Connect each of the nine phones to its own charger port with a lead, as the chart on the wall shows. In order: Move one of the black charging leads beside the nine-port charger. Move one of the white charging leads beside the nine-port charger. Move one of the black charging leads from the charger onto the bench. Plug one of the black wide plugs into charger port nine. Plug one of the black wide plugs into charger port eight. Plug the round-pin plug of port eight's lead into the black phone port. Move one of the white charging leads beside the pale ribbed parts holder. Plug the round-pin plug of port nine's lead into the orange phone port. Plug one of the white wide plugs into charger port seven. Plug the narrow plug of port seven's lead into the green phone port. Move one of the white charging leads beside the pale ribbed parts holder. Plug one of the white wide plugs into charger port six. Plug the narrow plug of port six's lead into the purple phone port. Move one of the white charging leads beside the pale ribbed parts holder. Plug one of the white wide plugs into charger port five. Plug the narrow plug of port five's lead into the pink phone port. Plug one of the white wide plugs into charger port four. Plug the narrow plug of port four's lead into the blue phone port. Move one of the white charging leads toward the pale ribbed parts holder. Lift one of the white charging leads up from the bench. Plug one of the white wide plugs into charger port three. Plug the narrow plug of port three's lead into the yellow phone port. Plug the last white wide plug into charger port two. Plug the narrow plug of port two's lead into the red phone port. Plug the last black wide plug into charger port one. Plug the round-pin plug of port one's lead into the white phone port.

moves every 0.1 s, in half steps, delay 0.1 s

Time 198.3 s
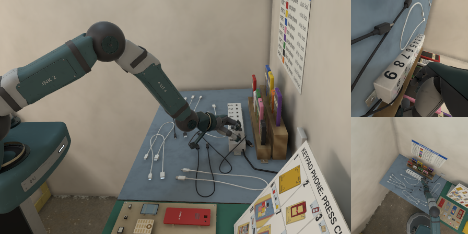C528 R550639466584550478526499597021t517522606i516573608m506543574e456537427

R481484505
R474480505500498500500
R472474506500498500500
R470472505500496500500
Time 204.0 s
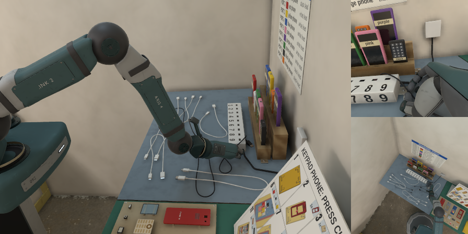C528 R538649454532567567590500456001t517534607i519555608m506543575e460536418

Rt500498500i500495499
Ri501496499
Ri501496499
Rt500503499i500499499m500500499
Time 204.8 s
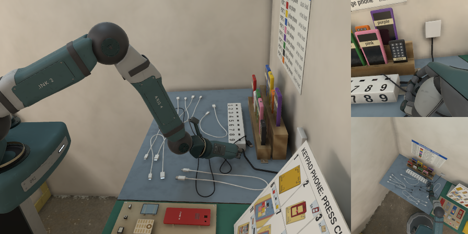C528 R538649454532567567590500456000t518535605i521548606m506543572e460536418

Rt501505498i500495497m500500497
Rm500500497
Ri500495497m500500497
Rm500500497
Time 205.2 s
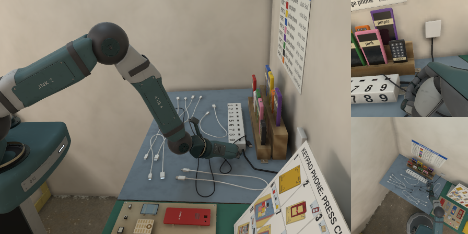C528 R538649454532567567590500456000t518536605i520547606m506544568e460536418

R500496500m500500497
R500486500t500505498m500500497
R500478500
R500476500i501495497m500501498
R503470503497498501500
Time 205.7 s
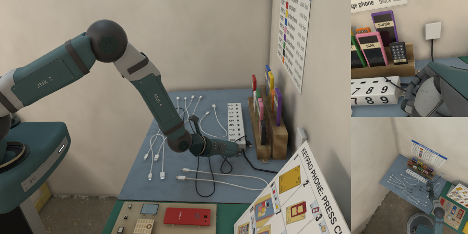C528 R538647454532567567590500456000t518536605i520547606m507544564e459535417

R503462508492496503500m500501499
R505450513490492504500
R508442516487490505500
R512436518484488507500
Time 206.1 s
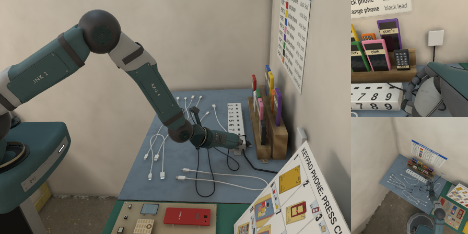C528 R539640455529570565591500459000t518536605i520547606m507545563e456528417

R509432519484488507500
R506432518484488507500
R500432515485488505500
R497432512485486505500
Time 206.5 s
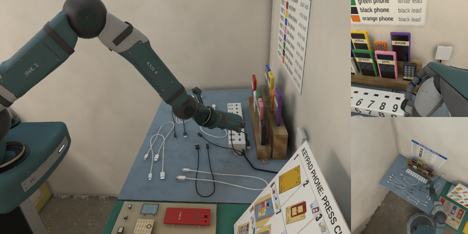C528 R540626459521578559594499467000t518536605i520547606m507545563e450518416

R494432510483486504500
R490432509482486506500
R488432508485486505500
R488432508485486505500
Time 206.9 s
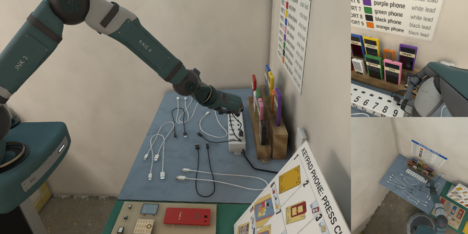C528 R539613460513585551597499476000t518536605i520547606m507545563e443510415

R488436508485486505500
R491452505490490504500
R495476502495494502500
hold
